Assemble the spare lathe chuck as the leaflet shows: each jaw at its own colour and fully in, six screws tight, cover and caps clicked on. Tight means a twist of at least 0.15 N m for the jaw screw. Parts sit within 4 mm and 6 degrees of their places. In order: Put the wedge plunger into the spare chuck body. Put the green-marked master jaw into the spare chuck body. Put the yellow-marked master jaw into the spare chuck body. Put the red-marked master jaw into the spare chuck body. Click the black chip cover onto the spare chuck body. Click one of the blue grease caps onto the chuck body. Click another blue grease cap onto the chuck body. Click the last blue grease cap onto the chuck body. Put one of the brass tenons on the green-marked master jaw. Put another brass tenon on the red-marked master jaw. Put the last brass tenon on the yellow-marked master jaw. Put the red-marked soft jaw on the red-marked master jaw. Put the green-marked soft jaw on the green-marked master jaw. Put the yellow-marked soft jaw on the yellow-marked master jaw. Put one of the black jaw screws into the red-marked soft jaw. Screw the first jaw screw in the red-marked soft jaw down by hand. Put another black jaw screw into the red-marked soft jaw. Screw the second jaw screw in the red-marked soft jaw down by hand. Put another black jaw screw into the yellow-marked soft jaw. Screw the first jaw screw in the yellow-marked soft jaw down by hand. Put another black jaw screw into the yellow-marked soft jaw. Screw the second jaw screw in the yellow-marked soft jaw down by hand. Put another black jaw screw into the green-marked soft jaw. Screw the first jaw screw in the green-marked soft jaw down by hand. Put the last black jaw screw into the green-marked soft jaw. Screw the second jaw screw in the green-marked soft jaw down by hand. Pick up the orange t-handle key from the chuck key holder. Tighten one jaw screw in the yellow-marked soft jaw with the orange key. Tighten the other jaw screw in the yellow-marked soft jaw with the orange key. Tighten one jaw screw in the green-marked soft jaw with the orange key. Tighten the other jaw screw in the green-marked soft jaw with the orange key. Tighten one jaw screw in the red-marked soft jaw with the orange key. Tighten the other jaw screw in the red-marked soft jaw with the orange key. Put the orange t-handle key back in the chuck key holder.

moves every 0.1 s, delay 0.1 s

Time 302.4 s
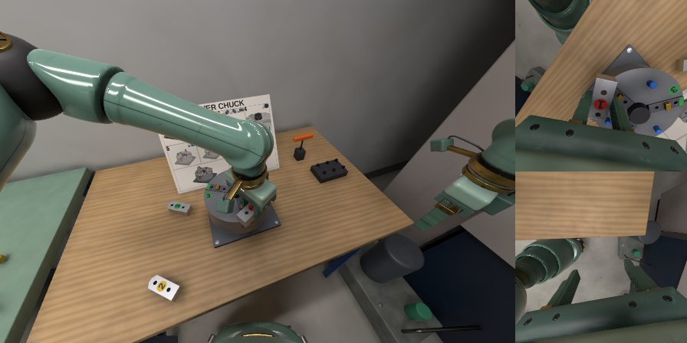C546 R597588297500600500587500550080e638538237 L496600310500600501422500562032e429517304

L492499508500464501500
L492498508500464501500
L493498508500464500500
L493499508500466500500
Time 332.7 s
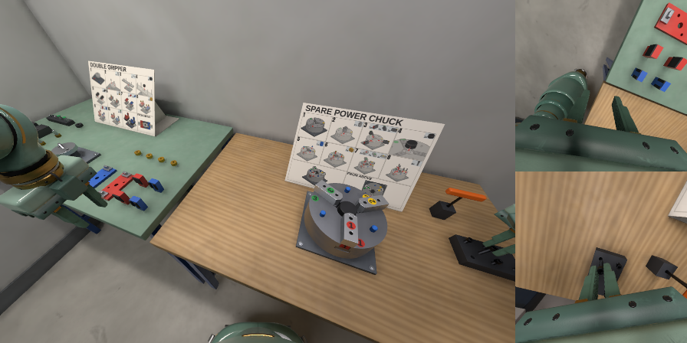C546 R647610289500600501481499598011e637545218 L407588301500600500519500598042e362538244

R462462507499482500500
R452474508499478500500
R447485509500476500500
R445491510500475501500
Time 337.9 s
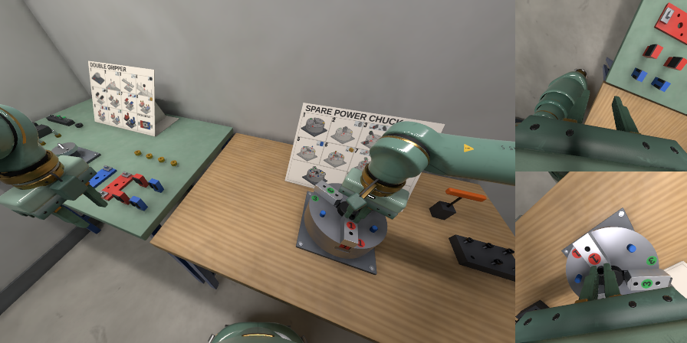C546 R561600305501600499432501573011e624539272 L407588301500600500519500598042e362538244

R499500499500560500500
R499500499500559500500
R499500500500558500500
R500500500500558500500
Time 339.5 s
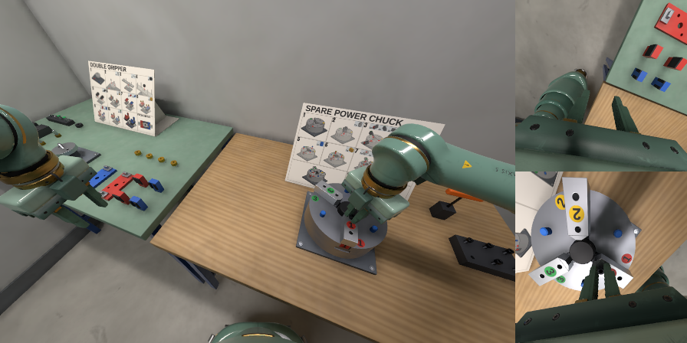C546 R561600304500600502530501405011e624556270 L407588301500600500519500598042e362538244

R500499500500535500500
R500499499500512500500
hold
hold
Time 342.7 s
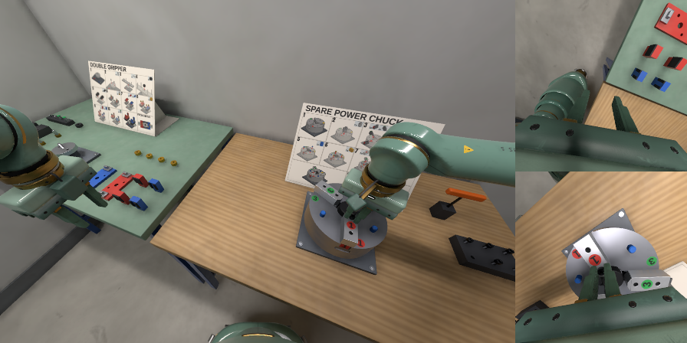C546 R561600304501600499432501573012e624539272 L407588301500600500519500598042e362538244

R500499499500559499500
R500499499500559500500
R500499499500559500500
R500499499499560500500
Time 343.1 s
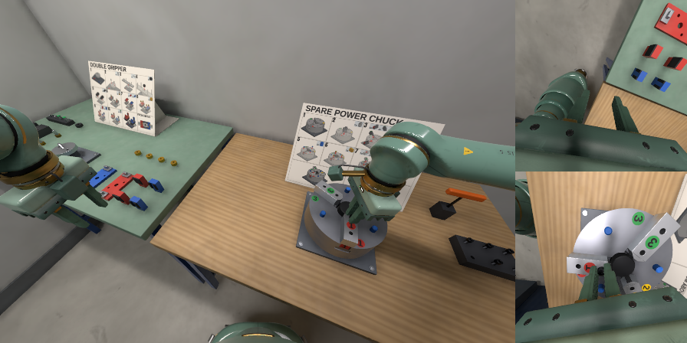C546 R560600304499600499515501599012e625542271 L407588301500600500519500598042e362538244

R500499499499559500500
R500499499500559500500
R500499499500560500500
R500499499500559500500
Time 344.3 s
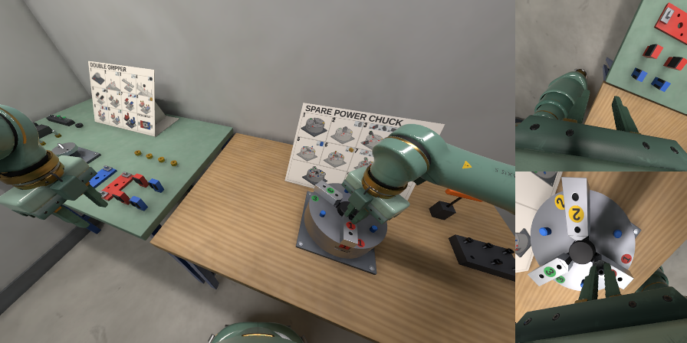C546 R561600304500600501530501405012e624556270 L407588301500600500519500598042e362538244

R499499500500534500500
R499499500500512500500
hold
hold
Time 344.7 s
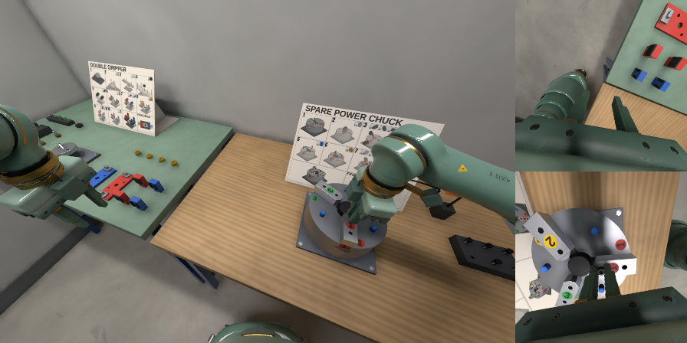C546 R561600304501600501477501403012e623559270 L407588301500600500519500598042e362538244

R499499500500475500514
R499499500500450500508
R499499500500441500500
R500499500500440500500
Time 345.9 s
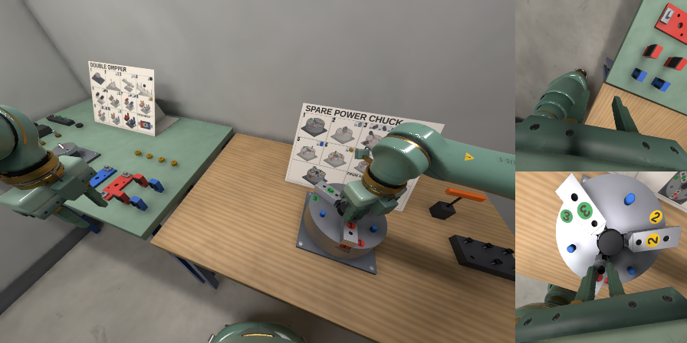C546 R560600304499600499594501535020e625547271 L407588301500600500519500598042e362538244

R501500499500440500500
R500499499500441500500
R500499500500440501500
R500500500500441501500
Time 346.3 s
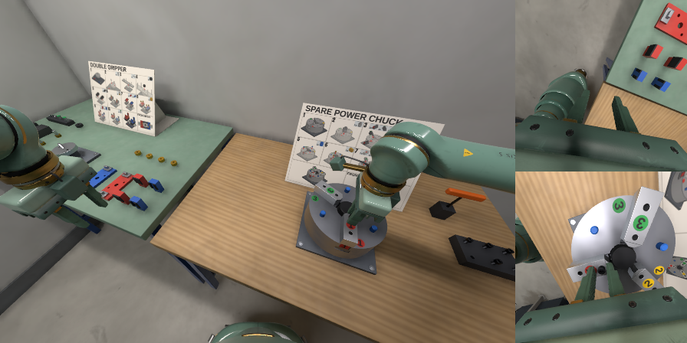C546 R561600304500600498541502591020e625543271 L407588301500600500519500598042e362538244

R501500500500441500500
R501499499500441500500
R500499499500440500500
R500499500500440500500
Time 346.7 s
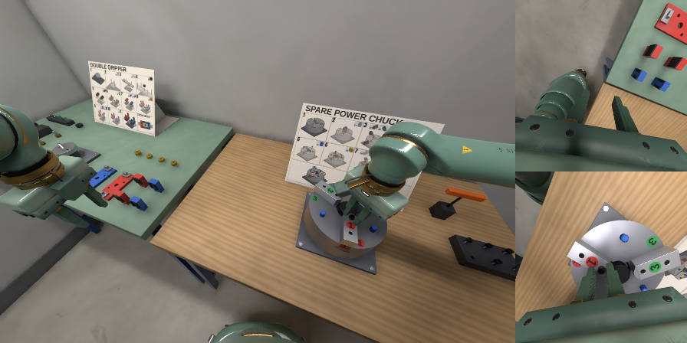C546 R561600304501600498446502584020e625540272 L407588301500600500519500598042e362538244

R500499500500441500500e498488502
R500499500500449500480
R500500500500491500500
R500500499500535500500
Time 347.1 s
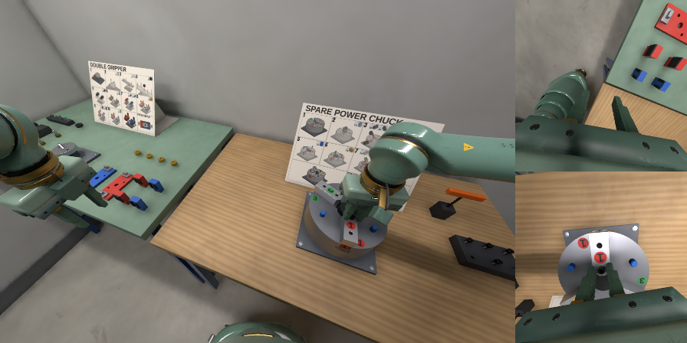C546 R561600305502600500401502514015e624535273 L407588301500600500519500598042e362538244

R500500499500556500500
R500500499500560500500
R500500499500560500500
R499500499500559500500
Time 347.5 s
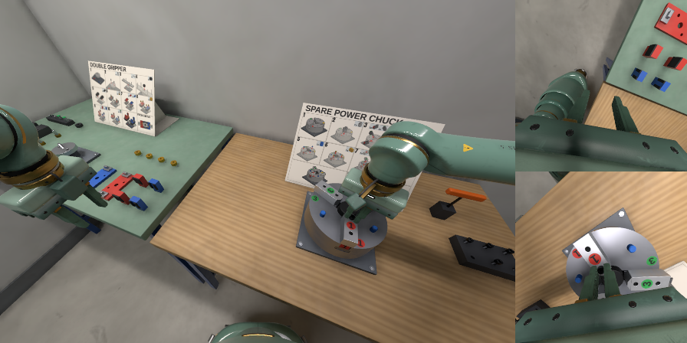C546 R561600304501600499432502574011e624538272 L407588301500600500519500598042e362538244

R499500499500560500500
R499500499500559500500
R500500499500559500500
R500500500500559500500
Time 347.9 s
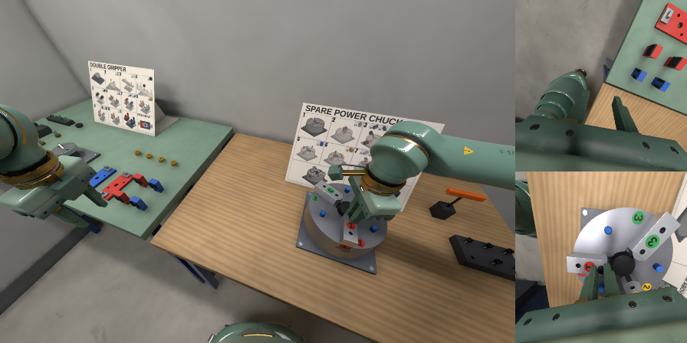C546 R561600304500600498515502599011e625543271 L407588301500600500519500598042e362538244

R499500500500560500500
R499500500500559500500
R500500500500560500500e501506498
R500500500500559500500
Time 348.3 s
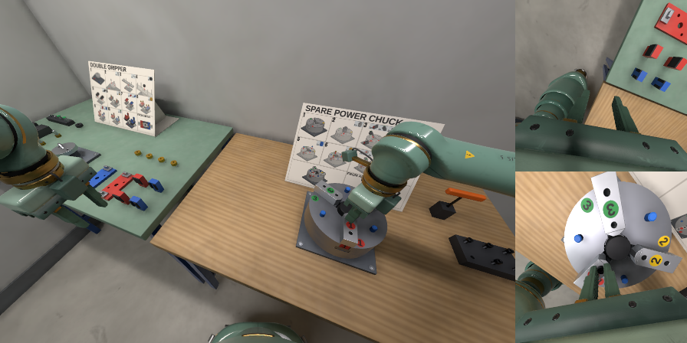C546 R560600304499600499587502550011e625547271 L407588301500600500519500598042e362538244

R500500500500559500500
R500500500500559500500
R500500500500559500500
R500500500500559500500
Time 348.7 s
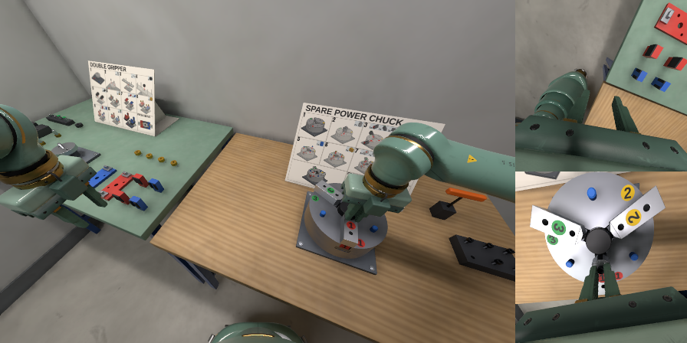C546 R561600304498600501593502464011e625550270 L407588301500600500519500598042e362538244

R500500500500559500500
R500500500500560500500
R500500500500559500500
R500500500500555500500
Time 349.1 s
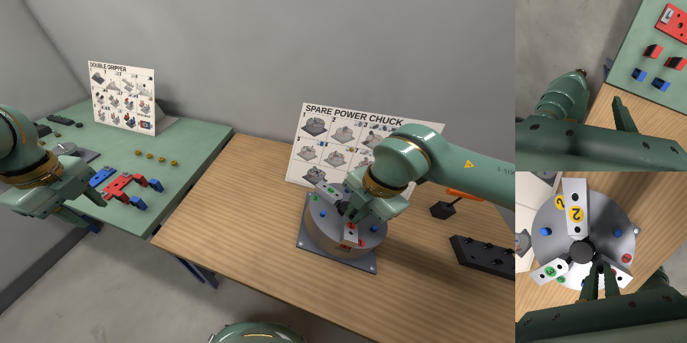C546 R561600304500600502529502404011e624555270 L407588301500600500519500598042e362538244

R500500500500534500500
R500500500500511500500
R500500500500502500500
hold
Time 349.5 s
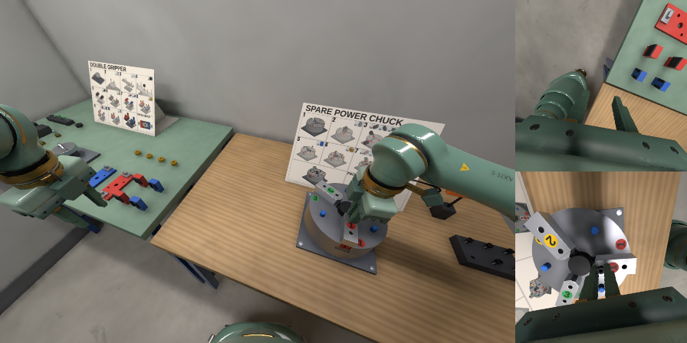C546 R561600304501600502478502403011e623558270 L407588301500600500519500598042e362538244

hold
R500500500500475500515
R500500500500450500509
R500500500500441500500
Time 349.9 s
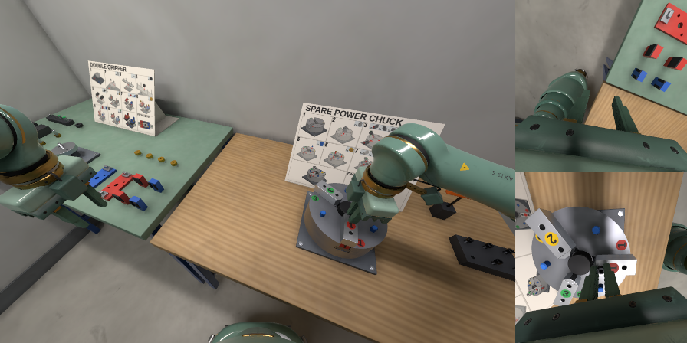C546 R561600305500600502491502400017e623557270 L407588301500600500519500598042e362538244

R500499499500441500500
R499499499500441500500
R499499499500440500500
R500499500500441500500
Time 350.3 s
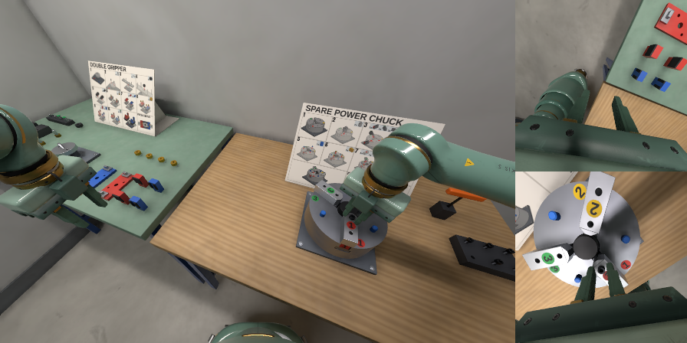C546 R560600304499600501572502431020e625552270 L407588301500600500519500598042e362538244

R500499500500442500500
R500499499500440500500
R500500499500441501500
R501500500500440501500
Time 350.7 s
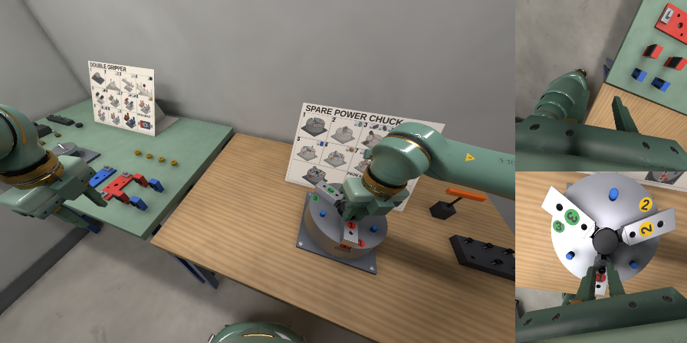C546 R560600304499600500599501513020e625548271 L407588301500600500519500598042e362538244

R501499499500440500500
R500499499500441500500
R500499500500441500500
R500499500500441500500
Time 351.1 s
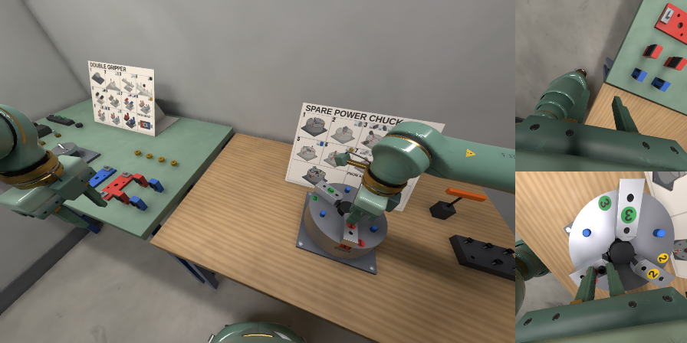C546 R561600304499600499552502586020e625544271 L407588301500600500519500598042e362538244

R500499499500441501500
R500500500500440501500
R500500500500440500500
R500499500500441500500
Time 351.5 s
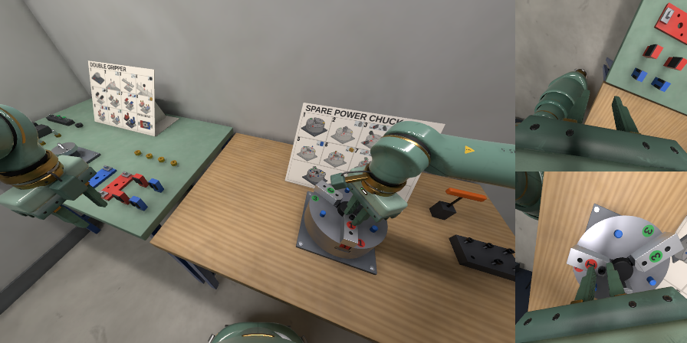C546 R561600304500600498465502594020e625540272 L407588301500600500519500598042e362538244

R500499499500441500500
R500499499500440500500
R501500500500449500480
R500500500500491500500
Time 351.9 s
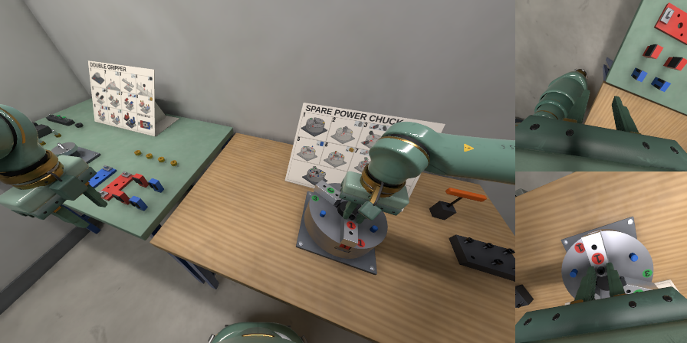C546 R561600304501600499405502531020e624536272 L407588301500600500519500598042e362538244

R500499499500535500500e501501499
R500499499500556500500
R500499499500559500500
R500499499500559500500
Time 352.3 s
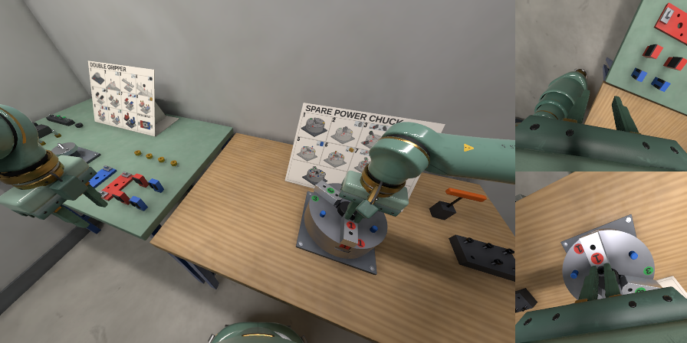C546 R561600304501600499418501557012e624537272 L407588301500600500519500598042e362538244

R500499499500559500500
R500499499500560500500
R500499499500560500500
R500499499499560500500
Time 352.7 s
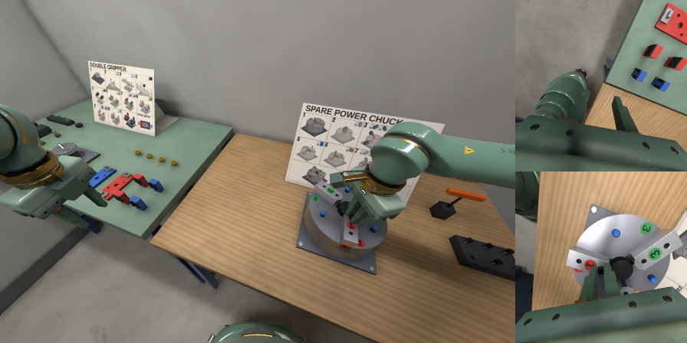C546 R561600304500600499492501600012e625541271 L407588301500600500519500598042e362538244

R500499499499559500500
R500499499500559500500
R500499499500559500500
R500499500500558500500
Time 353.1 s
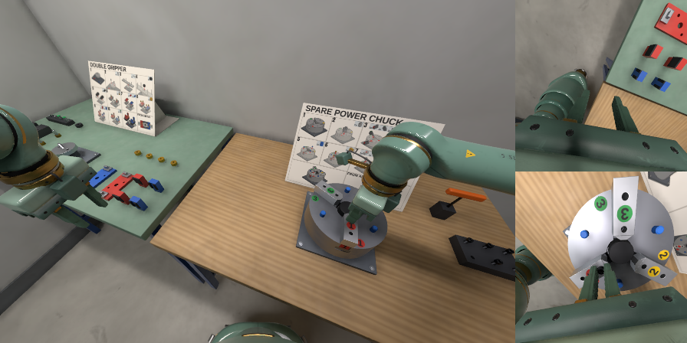C546 R561600304498600499574502568012e625545270 L407588301500600500519500598042e362538244

R499499500500559500500
R499499500500559500500
R500499500499559500500
R500499500499560500500
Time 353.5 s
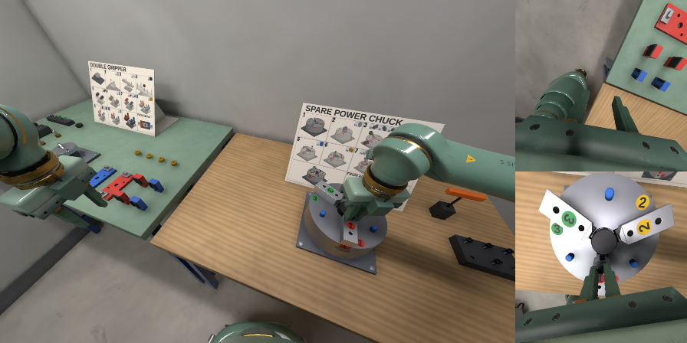C546 R560600305498600501599502486012e625550270 L407588301500600500519500598042e362538244

R500499500500559500500
R500499499500559500500
R500499499500559500500
R499499500500559500500
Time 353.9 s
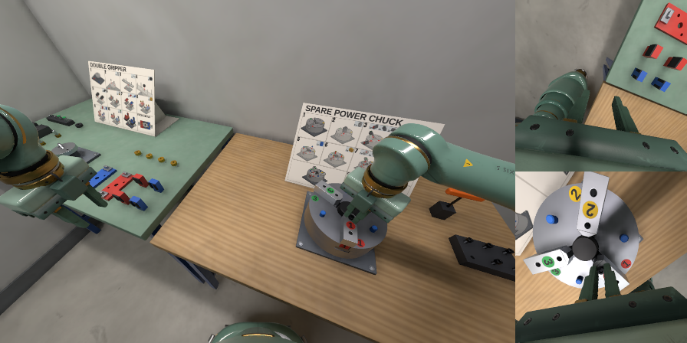C546 R561600305499600501550502413012e624555270 L407588301500600500519500598042e362538244

R499499500500555500500
R500499500500534500500e498503501
R500499500500512500500
hold
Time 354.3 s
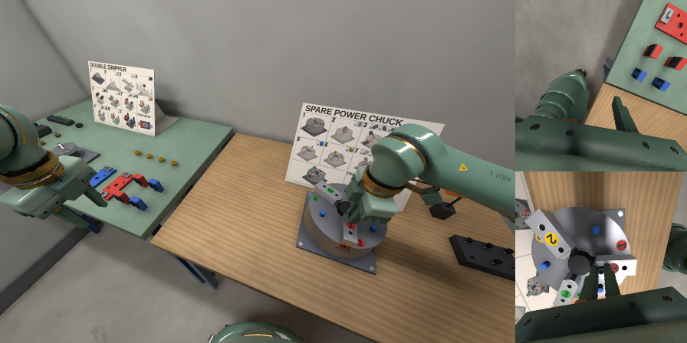C546 R561600305501600501479501402012e623558270 L407588301500600500519500598042e362538244

hold
R499499500500475500514
R499499500500450500508
R500500499500441500500
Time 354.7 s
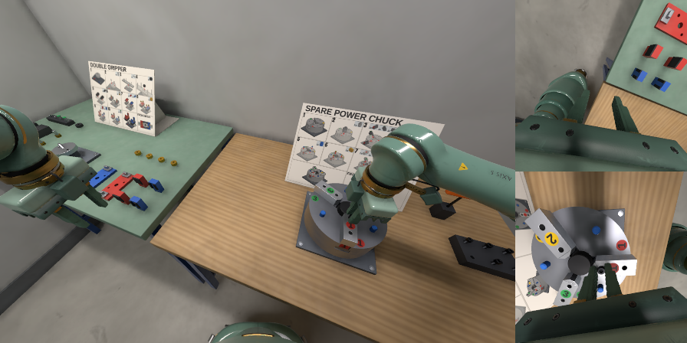C546 R561600305501600501491502400026e623557270 L407588301500600500519500598042e362538244

R500500499500441500500
R500499499500441500500
R500499500500440501500
R500499500500440501500
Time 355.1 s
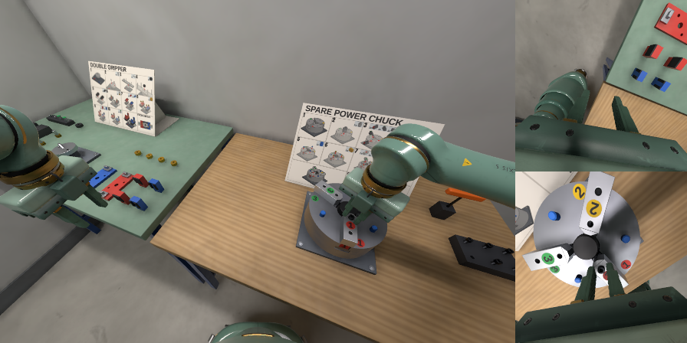C546 R560600304500600501572501430020e624552270 L407588301500600500519500598042e362538244

R500499500500440500500
R500499499500440500500
R500500499500441500500
R500500499500442501500
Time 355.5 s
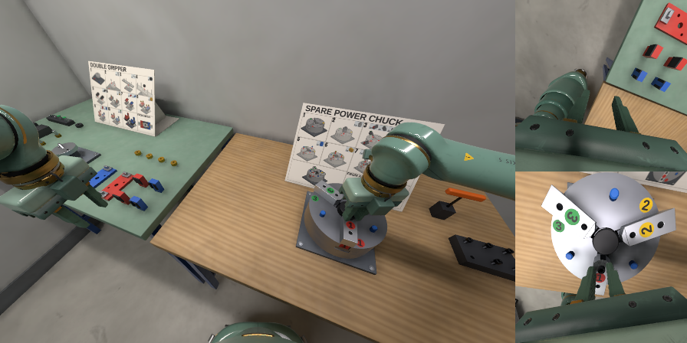C546 R560600304499600500599501514020e625548271 L407588301500600500519500598042e362538244

R500499499500441501500
R501499499500441500500
R500499500500441500500
R500499500500440500500
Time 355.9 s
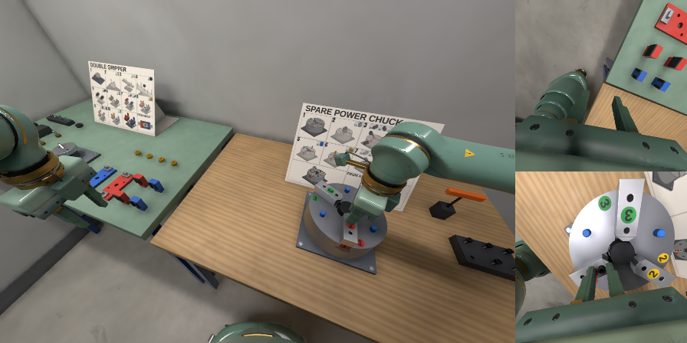C546 R561600304499600499552502585020e625544271 L407588301500600500519500598042e362538244

R500499500500440501500
R500500500500441501500
R501500499500441500500
R501499499500441500500
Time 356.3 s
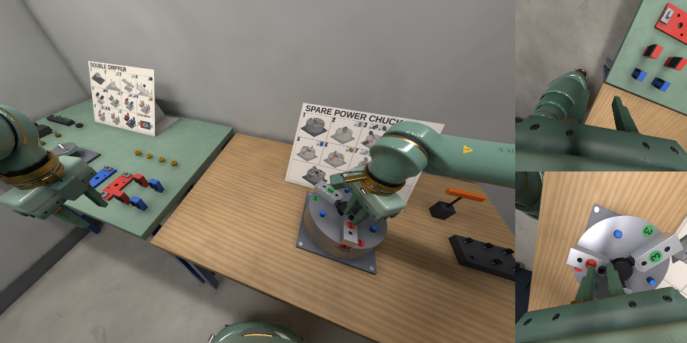C546 R560600304500600498465502594020e625540272 L407588301500600500519500598042e362538244

R500499500500440500500
R500499500500440500500
R500499500500449500480
R500500500500491500500
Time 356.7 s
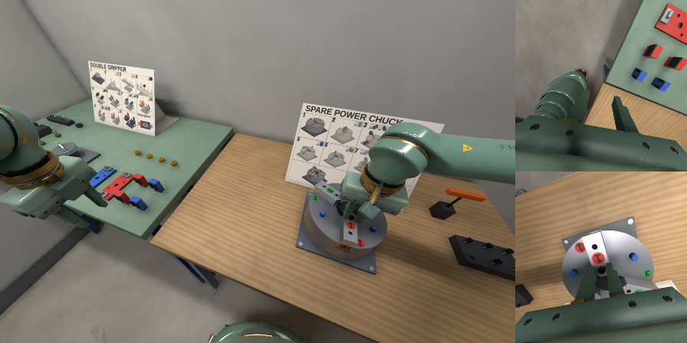C546 R561600304502600499405502531020e624536273 L407588301500600500519500598042e362538244

R500500499500535500500
R500500499500556500500
R500500499500560500500e501506499
R500500499500560500500
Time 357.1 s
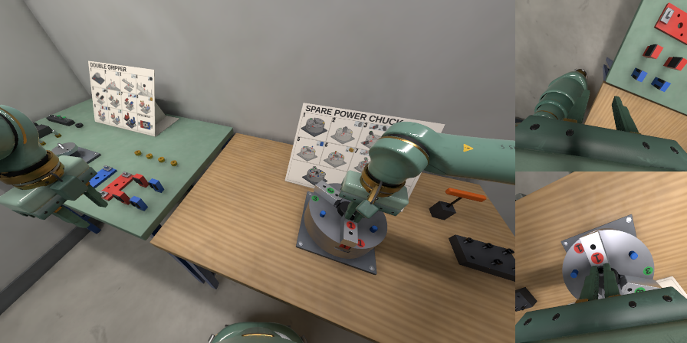C546 R561600304501600499417502556010e624538272 L407588301500600500519500598042e362538244

R500500499500559500500
R500500499500559500500
R500500499500560500500
R499500499500559500500
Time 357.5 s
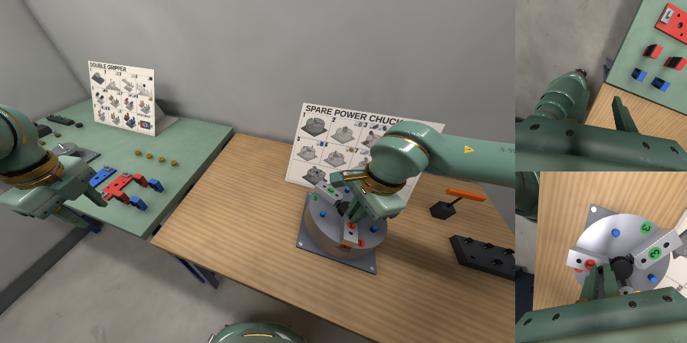C546 R561600304500600499493501600010e625541272 L407588301500600500519500598042e362538244

R499500499500560500500
R500500499500560500500
R500500499500559500500
R500500499500559500500
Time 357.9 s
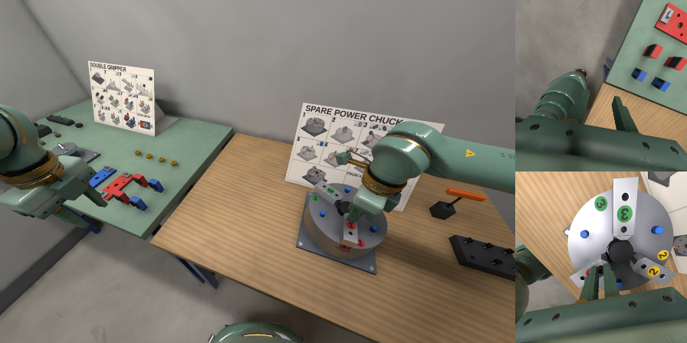C546 R560600304499600499573501568010e625545271 L407588301500600500519500598042e362538244

R499500500500559500500
R499500500500559500500
R499500500500559500500
R500500500500559500500
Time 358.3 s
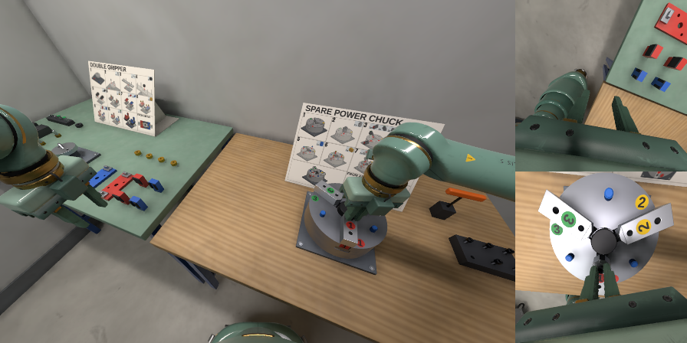C546 R560600305499600501599501485010e625550270 L407588301500600500519500598042e362538244

R500500500500560500500
R500500500500560500500e498508500
R500500500500559500500
R500500500500559500500
